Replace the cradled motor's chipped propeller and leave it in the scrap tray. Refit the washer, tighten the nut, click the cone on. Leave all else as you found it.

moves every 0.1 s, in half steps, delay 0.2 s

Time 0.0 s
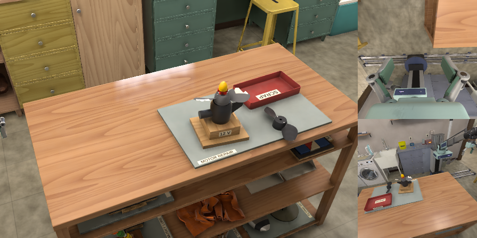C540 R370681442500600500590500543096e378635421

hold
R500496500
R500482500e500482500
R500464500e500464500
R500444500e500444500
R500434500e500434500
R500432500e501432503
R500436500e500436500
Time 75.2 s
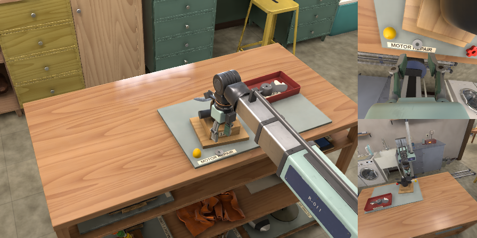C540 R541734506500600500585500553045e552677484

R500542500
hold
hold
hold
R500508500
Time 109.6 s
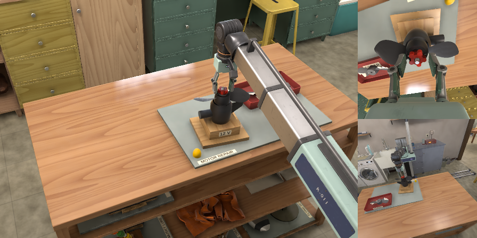C540 R543703538500600500403500477049e552652515

R500500500500510500460
R500500500500526500460
R500500500500564500460
R499500502500604500462
R502502501500632500500
R502502501500644500500
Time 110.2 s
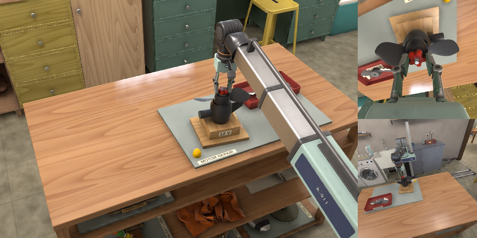C540 R542703538500600500401500490036e552652515

R502502501500646500500
R502502501498648499500
R502502501498648499500
R502502501500648500500
R502502501500646500500
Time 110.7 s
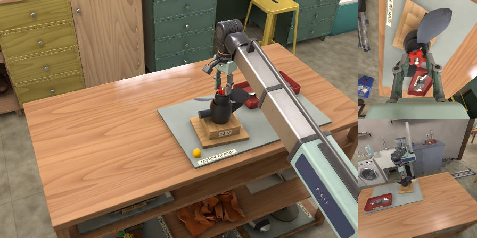C540 R543703538500600500436500577036e552652515

R503502499500646500500
R503502499500648500500
R501502498500648500500
R501502498499648502500
R501502498499648502500
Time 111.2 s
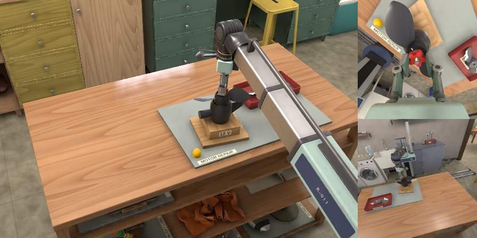C540 R543703538500600500534500594036e552652515

R501502498499648502500
R501502498499648502500
R501502498499646502500
R500502500499646502500
R498502499499648502500
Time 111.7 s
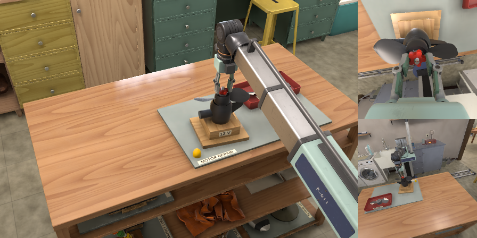C540 R543703538500600500599500517036e552652515

R498502499499648502500
R498502499500648500500
R498502499500648500500
R500502500500648500500
R500502500500648500500
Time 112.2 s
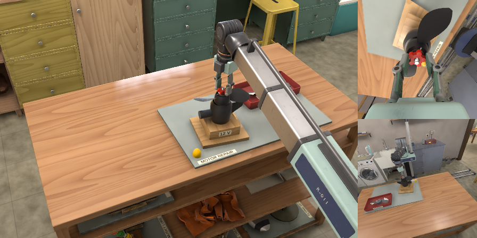C540 R543703537500600500564500423036e552652515

R499502502500646500500
R499502502500646500500
R499502502500648500500
R499502502500640500500
R499502502500602500500
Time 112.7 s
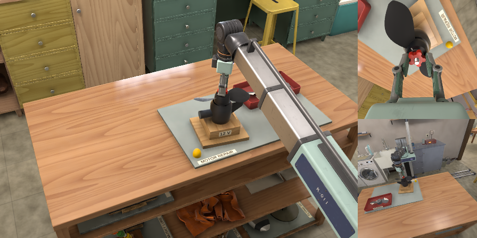C540 R543703537500600500466500406036e552652515

hold
R500502500500522500500
hold
hold
hold
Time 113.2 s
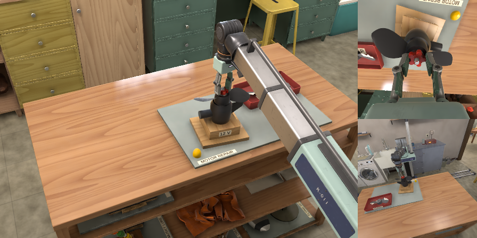C540 R542703537500600500416500446036e552652515

R500500500500496500513
R500500500500482500500
R500500500500448500500
R503500499500410500500
R501500498500384500500
R501500498500372500500
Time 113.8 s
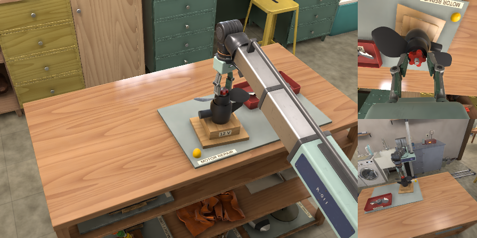C540 R543703537500600500421500438049e552652515

R500500500500370500500
R500500500500374500500
R500500500500410500500
R500500500500450500500
hold
